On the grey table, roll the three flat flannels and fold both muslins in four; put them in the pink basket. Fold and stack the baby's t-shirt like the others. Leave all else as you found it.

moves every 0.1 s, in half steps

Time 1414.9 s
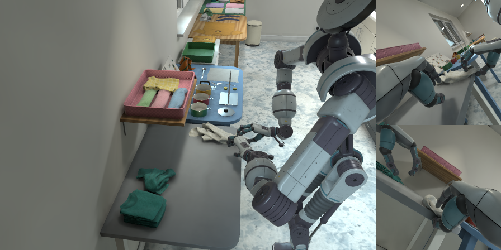C534 R580786642422562507438421505034t522532652i530585654m506589654e647690713 L561770598472577558533564431035t521470653i530414655m506414655e572706441

hold
hold
hold
R502496502t500504500i500497500m500498500
R502492504t500506500i500494500m500495500
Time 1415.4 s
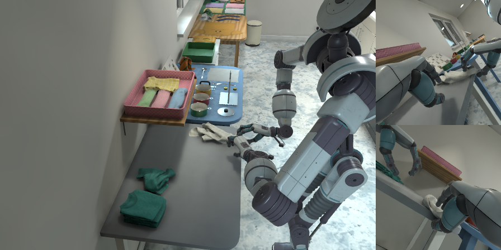C534 R580786642422562507438421505043t522526654i530590655m506590654e647690713 L561770598472577558533564431035t521470653i530414655m506414655e572706441

R504490502t500506500
R504492500t500505500i500495500m500495500
R504496500t500504500i500496500m500495500
R504498500t500506499i500495499m500498500
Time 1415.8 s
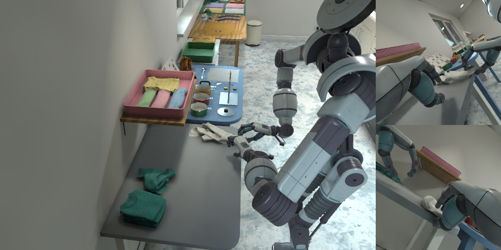C534 R581784642422562507438421505029t522534654i530583655m506583654e648688714 L561770598472577558533564431035t521470653i530414655m506414655e572706441

R504498500t500501500i500498500
Rt499502500i500496500m500497500
R504498500t499503500i500496500m500495500
R504500500t500505500i500495500
